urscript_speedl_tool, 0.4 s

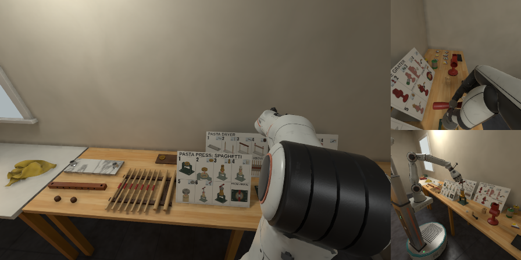R 452 487 552, 18 88 43, 92 0 -40, 7, tips 22 46 177, 22 85 178, 10 64 89, -14 60 80, -31 59 73. Base. Camera 813, 0 53 85, 100 0 0

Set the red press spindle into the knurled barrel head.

speedl(in_tool([-0.006, 0.000, 0.014, 0.00, 0.00, 0.00]), a=5)
rq_move(255)
set_thumb([0.000, 0.000, 0.000])
set_index([0.000, 0.000, 0.000])
set_middle([0.000, 0.000, 0.000])
set_ring([0.000, 0.000, 0.000])
set_little([0.000, 0.000, 0.000])
set_base([0.000, 0.000, 0.000])
